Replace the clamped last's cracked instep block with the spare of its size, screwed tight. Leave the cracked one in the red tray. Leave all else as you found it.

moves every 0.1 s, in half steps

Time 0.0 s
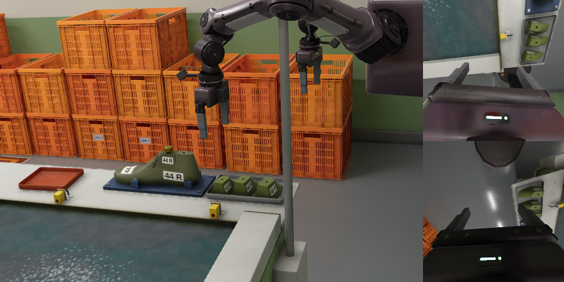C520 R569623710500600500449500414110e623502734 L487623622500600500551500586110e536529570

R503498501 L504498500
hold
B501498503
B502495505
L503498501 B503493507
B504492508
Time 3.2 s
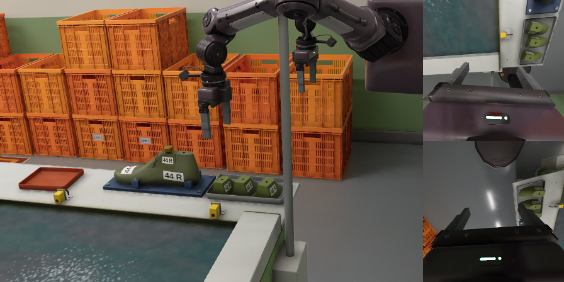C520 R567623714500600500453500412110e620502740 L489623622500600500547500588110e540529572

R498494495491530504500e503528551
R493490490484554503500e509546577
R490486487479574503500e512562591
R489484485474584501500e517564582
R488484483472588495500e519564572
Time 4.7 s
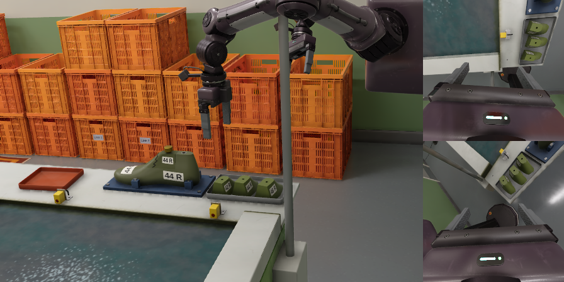C520 R555610701477579444461545580110e636539779 L489623622500600500547500588110e540529572

R488480483454566457500e513538514
R489480485457560458500e511534510
R493484490465544467500e510524507
R497490493477526478500e502516504
R498496496489512490500
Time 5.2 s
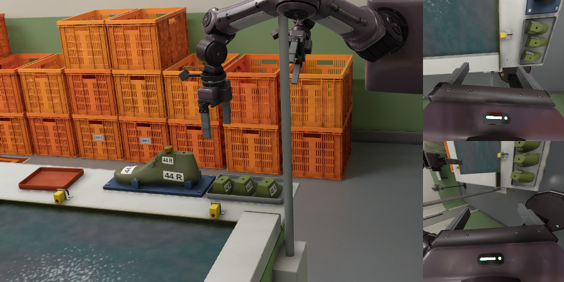C520 R552606697471566431519575564110e640547782 L489623622500600500547500588110e540529572

R502498499
hold
hold
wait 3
R506498499
hold
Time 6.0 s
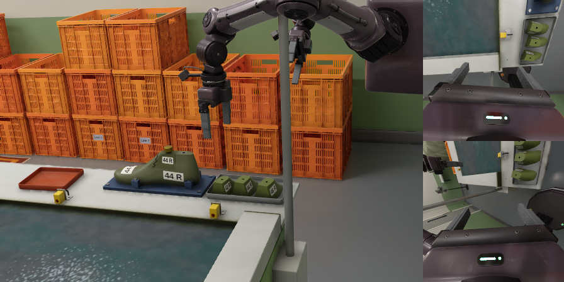C520 R552606697471565430520576562110e640548782 L489623622500600500547500588110e540529572

hold
hold
R504508514505502496460 L498496486
R505520531511504491460 L490496469
R509534553519508483460 L480494445
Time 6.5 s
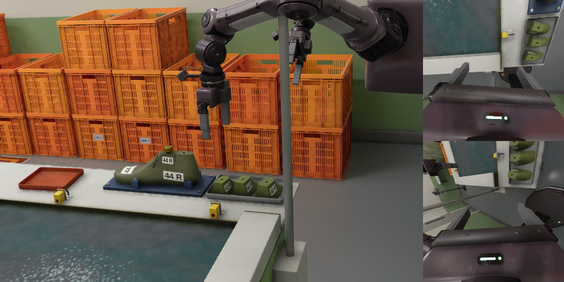C520 R553608700472569433524572565110e640547782 L488623619500600500547500588110e541530570

R511546574527512477500 L472490423
R513552586531514475460 L472488409500506500500e518496481
R515556592533516476470 L479488404500514500460e521488484
R516556594535516475500 L493486402498524501460e526494475
R516554594535516475500 L508484402498534501460e534488474
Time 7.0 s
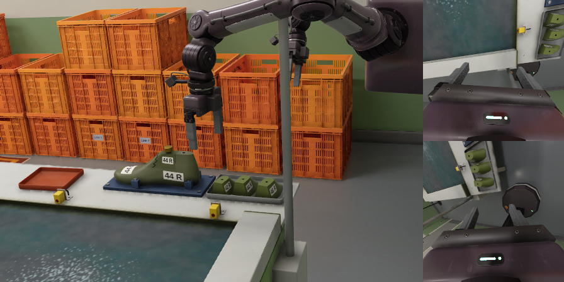C520 R555622724483590459547544577067e636542780 L482620594500600500556499583110e547530563

R514554595537518479500 L525484405498546501500e544478476
R514554595536518482500 L540484409498554501500e553480472
R516550594536518482500 L556484415500562500460e559482469
R515546587534516483500e456508491 L564482418500568500465e564476476
R511534563526512488500 L568484421498572501500e566468486
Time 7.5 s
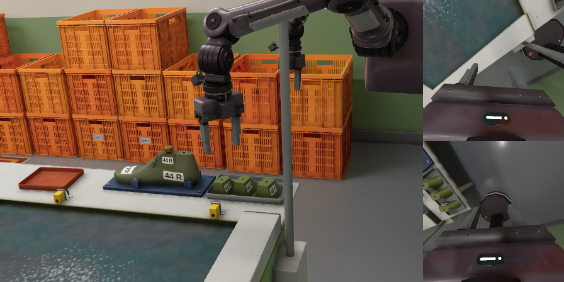C520 R559637749497600493565507576064e627540777 L493616569500600501591500541070e564524554

R509522540515508493500 L569486425498572501500e564472491
R505510520508504499500 L568484423497572499500e562472496
L567484424499570498500e555468506
L566484427500570500500e551470512
L560486433500564500500e549488502
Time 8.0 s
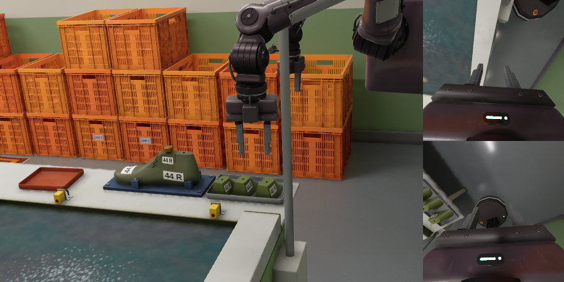C520 R559640755500600500568500573064e625541777 L511612548500600501597500474046e583516554

L546490451500548500500e535504491
L530492469500532500500e520510486
L515496484e506508493
L505500498497504499500e497504499
hold
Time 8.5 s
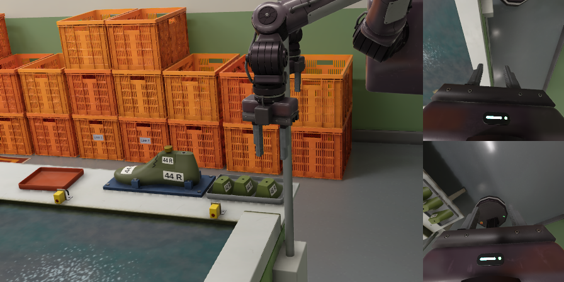C520 R559640754500600500568500573064e624541777 L517611540500600500587500450046e589517552

R503498503500500500500 L503496503500500500500
hold
L504498498
hold
B501498502
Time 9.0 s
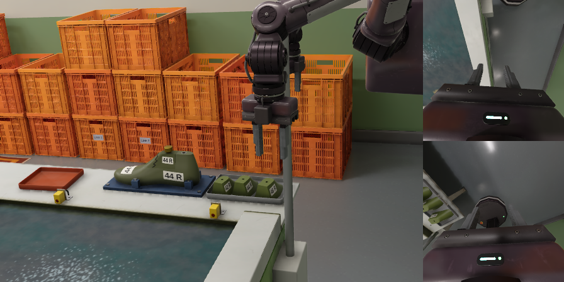C520 R559640755500600500568500573064e625541777 L518611540500600500587500450046e589517552

B503494506
B505490511
B506486515
B508481518
B510477522
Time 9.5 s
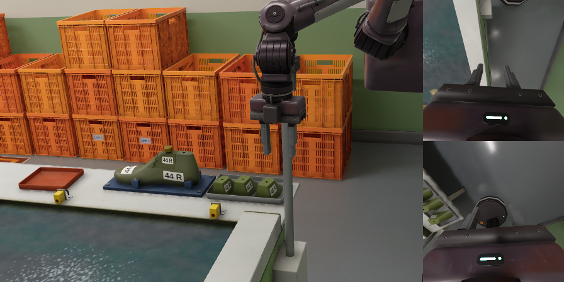C520 R555640758500600500564500576064e619541783 L523611542500600501589500454046e594517557

B512474526
B514470531
B516467534
B518463538
B520460541
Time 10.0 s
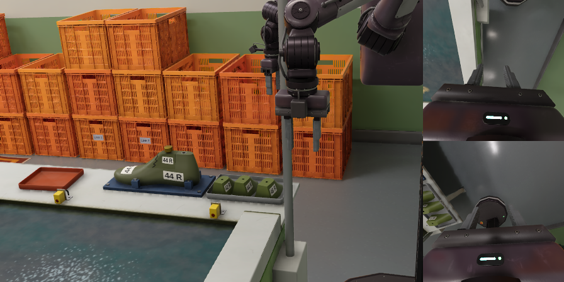C520 R543640766500600500555500584064e604541799 L538611548500600501594500465046e606517571

B521457545
B523454547
R503500501 B524451550
B526449553
B527447556
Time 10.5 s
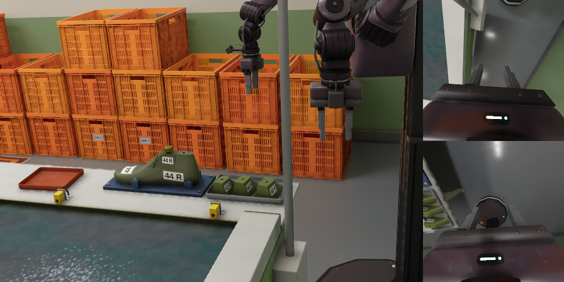C520 R522640776500600500538500593064e576541819 L559611561500600501599500484046e621517596

B528444558
B529442560
B530440562
B531439564
B532438565
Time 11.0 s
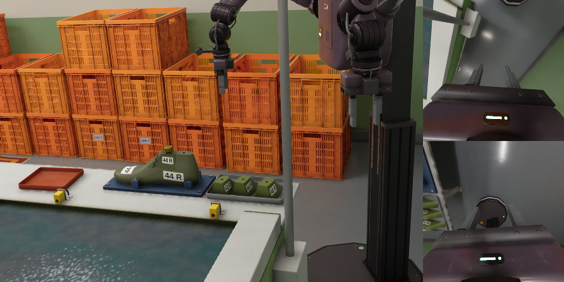C520 R495640782500600500515500599064e536541837 L581611581500600501600500507046e633517631

B533437566
B533436566
B534435567
B534435568
B533435568
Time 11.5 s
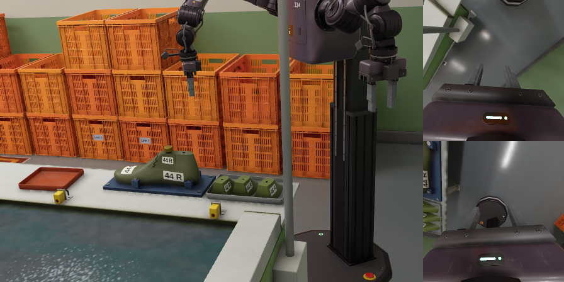C520 R463640781500600500489500599064e489541845 L598611610500600501594500533046e636517671

B533435567
B533436567
B533437567
B532437565
B532438564
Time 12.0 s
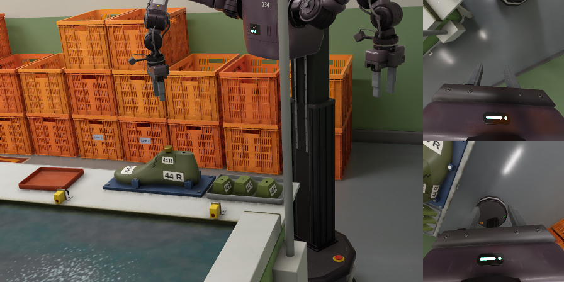C520 R433640772500600500463500593064e442541840 L608611641500600500583500556046e629517711

B531440563
B530442561
B528443558
B527445556
B526448554
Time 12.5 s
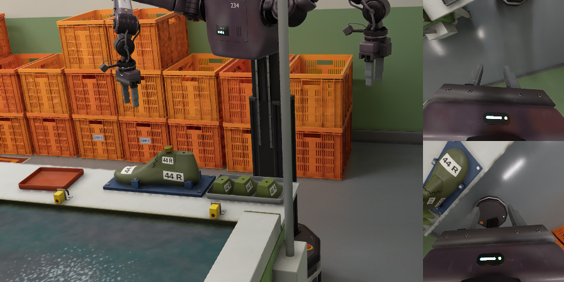C520 R409640758500600500443500582064e402541826 L610611671500600500567500574046e614517744

B525450552
B523453549
B522456546
B520459543
B518462539
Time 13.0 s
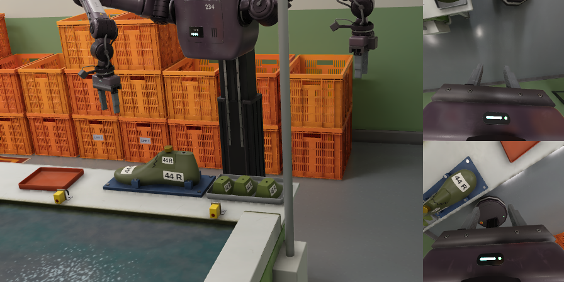C520 R393640743500600500428500570064e373541808 L606611695500600500552500585046e597517767

B517465535
B515469532
B513472529
B511476524
B509480520
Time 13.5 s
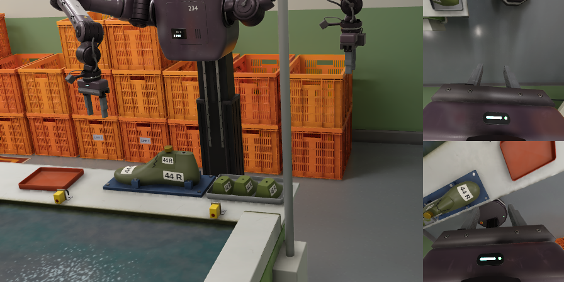C520 R384640731500600500421500561064e356541794 L601611709500600500542500591046e583517780

B507484516
B505488512
B504493508
B502497504
hold
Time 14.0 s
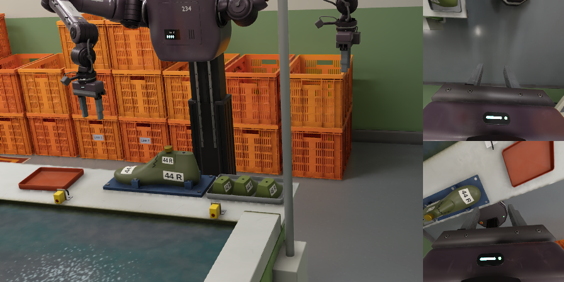C520 R381640727500600500418500557064e351541789 L599611714500600500538500593046e578517784

hold
hold
hold
hold
hold
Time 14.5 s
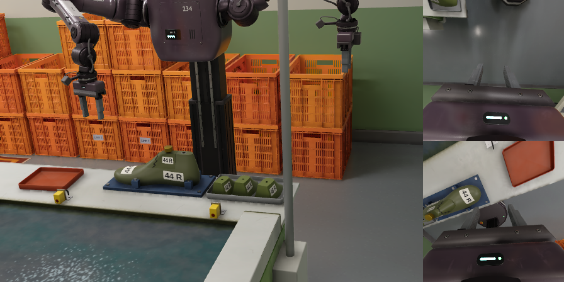C520 R381640727500600500418500557064e351541789 L599611714499600500538500593046e578517784

hold
hold
hold
L497502503
L493510503499502503500
L489520505499504507500e514520498
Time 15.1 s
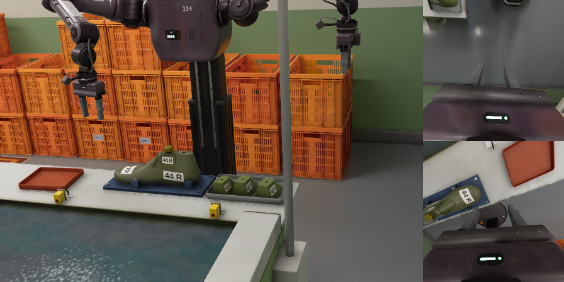C520 R381640727500600500418500557064e351541789 L599612714499600500538500592046e579518784

L483530506500506511500e523530498
L478540505499508513500e527538497
L469548503500512515500e530544493
L458556499499516518500e531552490
L446562496498518521500e532562488
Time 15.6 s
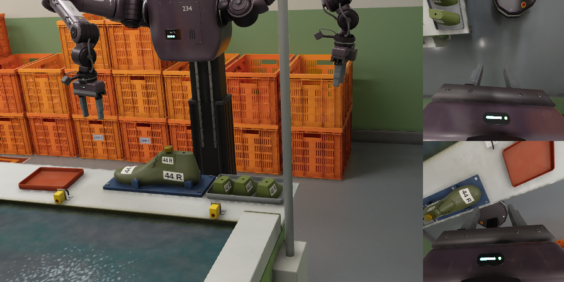C520 R382640727500600500418500557064e351541789 L591625714485599501547506588046e586529783

L433564493498522521500e531568482
L423564489498528521500e529572472
L409562484496532521500e524578461
L399556480495536522500e517576455
L390548475494540520500e511578447
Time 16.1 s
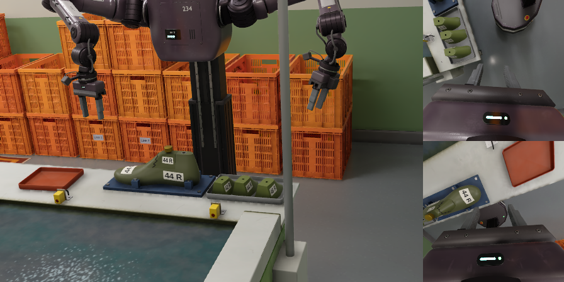C520 R381640727500600500418500557064e351541789 L569643710465594506567520571046e593548776

L383540474493544519500e501572434
L379530471490550518500e492562425
L379518471489552514500e483550418
L382506472486554508500e475538415
L389498473485554505500e468530414
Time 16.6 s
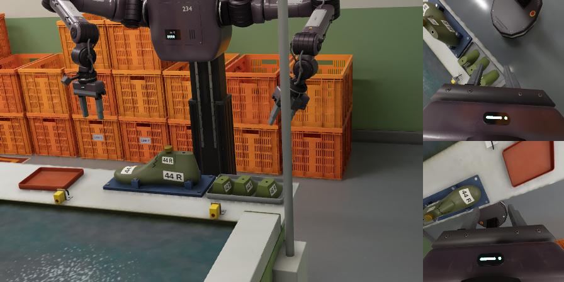C520 R381640727500600500418500557064e351541789 L536650701458589517588536530046e591564755

Re504500494 L395490473483554501500e459516413
L405484468483550497500e453498409
L414478464482546490500e440482411
L425476466484534485500e441474419
L437478467485522482500e436468430
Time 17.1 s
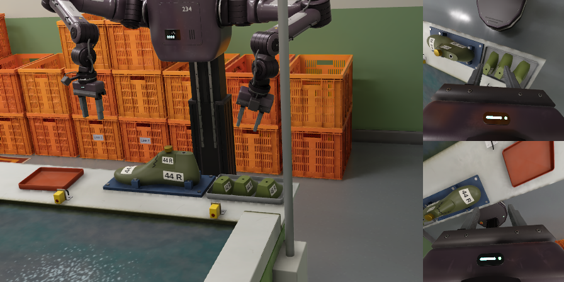C520 R381640727500600500418500557064e351541789 L511647691472594519594531484046e577563733

L448478468487510482500e441464441
L456480470489498481500e440462450
L463484471489492481500e438466455
L468484473490490483500e442466465
L471484476489488485500e447470471
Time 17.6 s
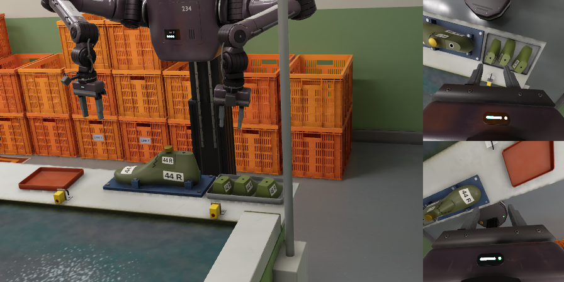C520 R381640727500600500418500557064e351541789 L499642682490599510598512482046e562553720

L477486478490488487500e454478477
L481486482491488489500e459476481
L487490486491490491500e466480487
L491492489493494494500e474488490
L493494494497496497500e481492493
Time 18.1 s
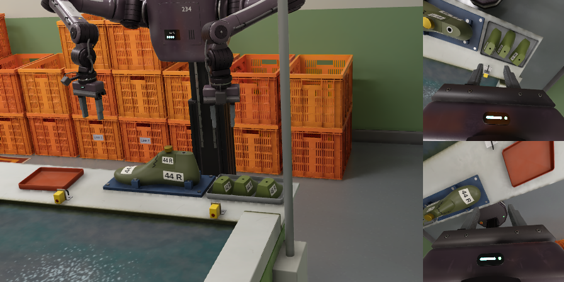C520 R381640727500600500418500557064e351541789 L494639676499600501600501491046e553547716

L498496501497498499500
L501498502
hold
hold
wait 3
L501498506
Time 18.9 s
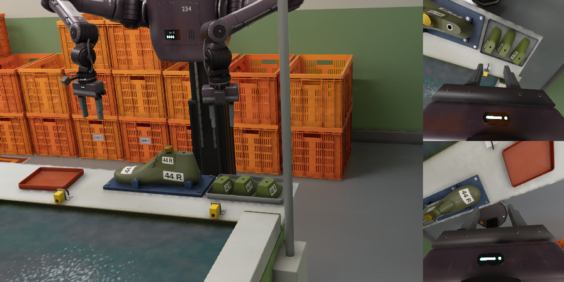C520 R381640727500600500418500557064e351541789 L494639676500600500600500492046e552546716

hold
hold
L499498503500502500494
L494500505500514500500
L485502511500532500500
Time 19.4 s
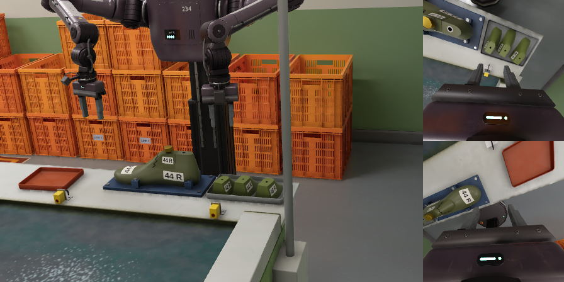C520 R381640727500600500418500557064e351541789 L493639677500600500599500487042e552546716

L471508519500558500500
L459510525500582500500
L451512528500594500500
L450514529500598500500e452486486
L450514531500600500500e449482488
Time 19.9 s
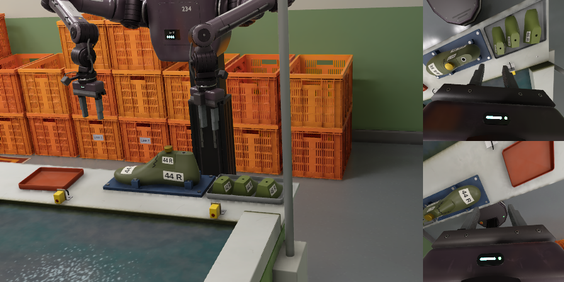C520 R381640727500600500418500557064e351541789 L482642683500600500562500422040e543544713

L450512529500600500500
L450512529500600500500
L452514530500598500500
L452514530501598502500e456506491
L451512528501600502500e455508492
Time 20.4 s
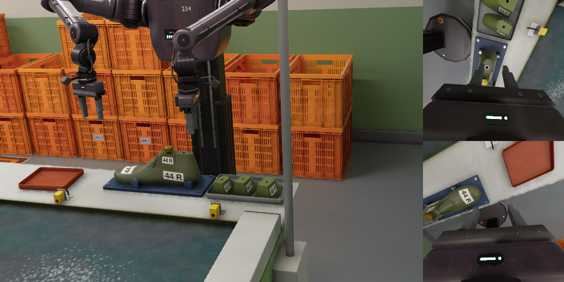C520 R381640727500600500418500557064e351541789 L467646691500600500472500404040e531542710

L451512528500600500500e446498496
L452514530500600500500e441490500
L450514529501600502500
L451512528501598502500
L455512527498592501500
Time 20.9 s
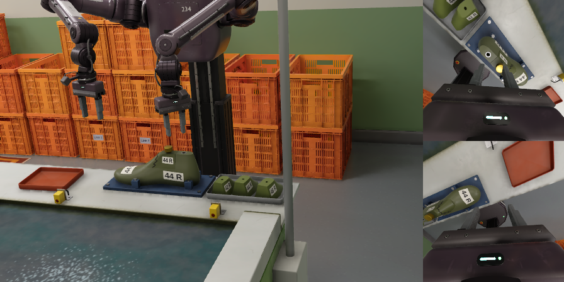C520 R381640727500600500418500557064e351541789 L453650698500600500405500469040e515540711

L461514524498582501500
L474518516500558500500e449496510
L487522510500532500500e456488513
L495524504501514502500e467494510
L502520504501504502500
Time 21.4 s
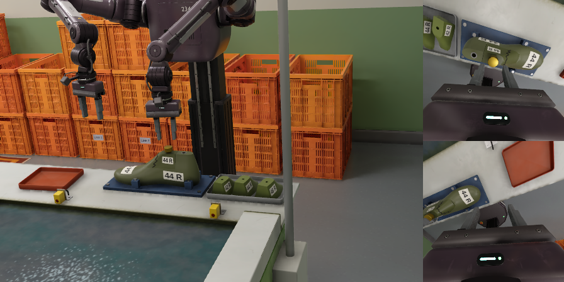C520 R381640727500600500418500557064e351541789 L446656702500600500401500516040e503537714

L503510501
L504504500500500500500
hold
L503498503
hold
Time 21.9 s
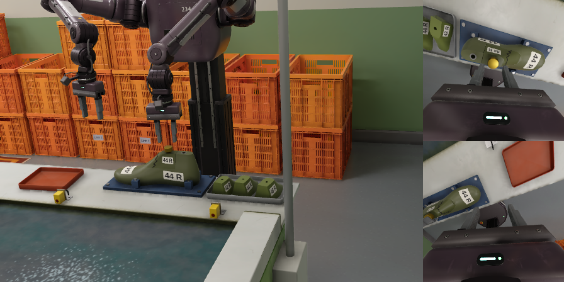C520 R381640727500600500418500557064e351541789 L446658702500600500401500516040e502538714

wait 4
L504500500
hold
hold
hold
L504506500
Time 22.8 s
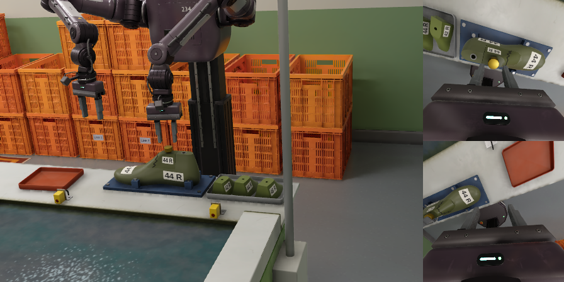C520 R381640727500600500418500557064e351541789 L446658702500600500401500516040e503538713

L504516498498500501496
L504522498e487510499
L502524499500502500500e483508501
L501522502500504500500e483510501
L502518504e487512499
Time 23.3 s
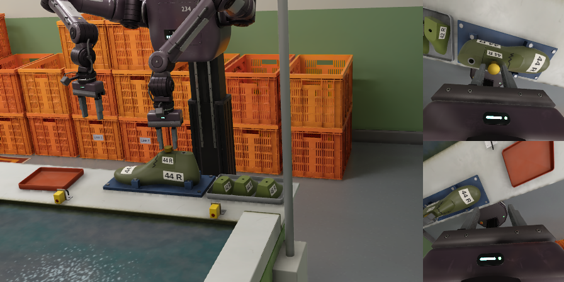C520 R381640727500600500418500557064e351541789 L447664701500600500402500518036e499540713

L503510501500500500464e491508500
hold
L504500500500498500500
L504500500500490500500
L504500500500452500500
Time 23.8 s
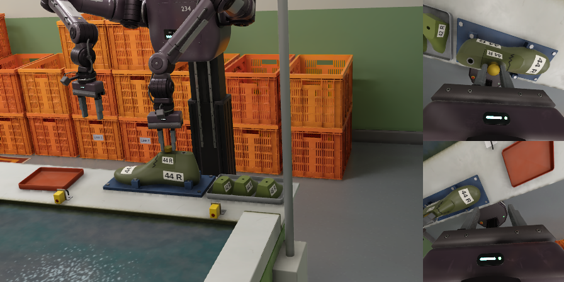C520 R381640727500600500418500557064e351541789 L446665702500600500400500510027e499541713

L504500500500414500500
L504500500500398500500e532546479
L504500500500394500500
L506500499500392500500
L506500499500392500500
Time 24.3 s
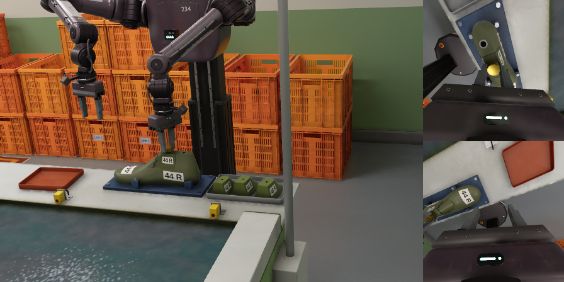C520 R381640727500600500418500557064e351541789 L446665701500600500436500423027e506550709

L507500501500394500500
L507500501500394500500
L507500501500394500500
L507500501500394500500
L508500503500394500500
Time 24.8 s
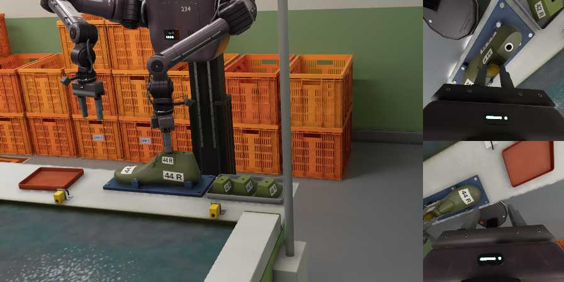C520 R381640727500600500418500557064e351541789 L446665701500600500532500405027e511559707

L508500503500394500500e506522499
L508500503500394500500
L506500504500394500500
L507500506500394500500
L507500506500400500510e502524499
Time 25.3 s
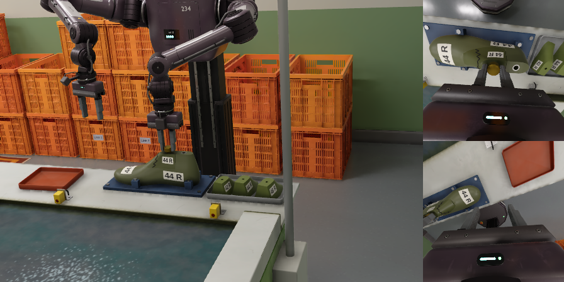C520 R381640727500600500418500557064e351541789 L446665701500600500597500477027e514566707

L507500506502438499507
hold
L504498505
L501498502500500500500
hold
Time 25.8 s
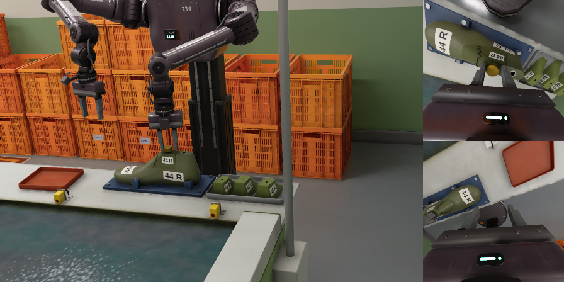C520 R381640727500600500418500557064e351541789 L447665701500600501600500494034e515568707

hold
hold
hold
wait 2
L503498501500544500500
L503498501500590500500
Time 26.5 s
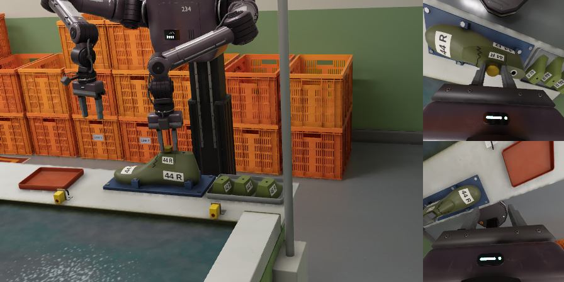C520 R381640727500600500418500557064e351541789 L447665701501600501598499480034e514567707

L501498502501606502500
L501500502501606502500
L503500501498606501500e484470503
L503498501498606501500
L501498502500606500500
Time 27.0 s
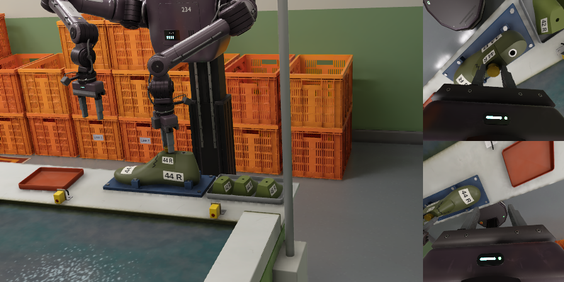C520 R381640727500600500418500557064e351541789 L447665701500600500535500406034e511559707

L501498502500606500500
L503498501500606500500
L503498501500606500500e477468508
L501500502500604500500
L503500501500604500500e486492504
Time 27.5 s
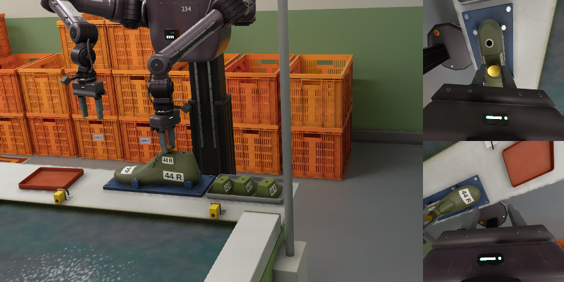C520 R381640727500600500418500557064e351541789 L446665701500600499438500421034e506551709

L503500501500606500500
L503500501500606500500
L503498501500602500500
L502498504500594500465e465460520
L501498502500562500500e462462522
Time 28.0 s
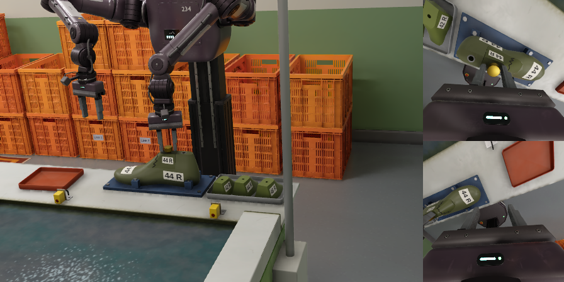C520 R381640727500600500418500557064e351541789 L446666701500600499400500508034e501544712

hold
hold
L503500501501494502500
L503500501501458502500
L503500501501416502500
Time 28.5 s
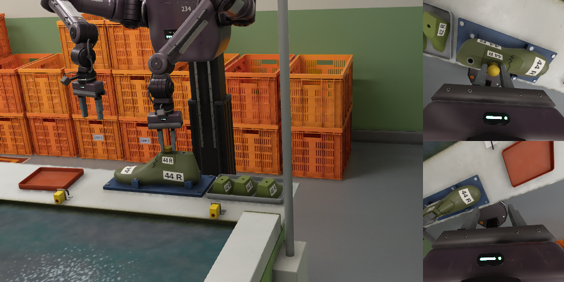C520 R381640727500600500418500557064e351541789 L446665701500600499400500504027e499542713

L503500501501394502500e532544479
L503500501501390502500
L503500501501390502500
L503500501501388502500
L503500501499388503500
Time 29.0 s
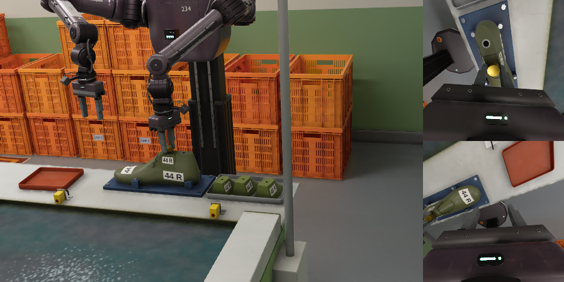C520 R381640727500600500418500557064e351541789 L446665701501600500446500416027e507552708

L503500501498390501500
L503500503498390501500
L503498503498390501500
L503498503498390501500
L503498503498390501500e508522499
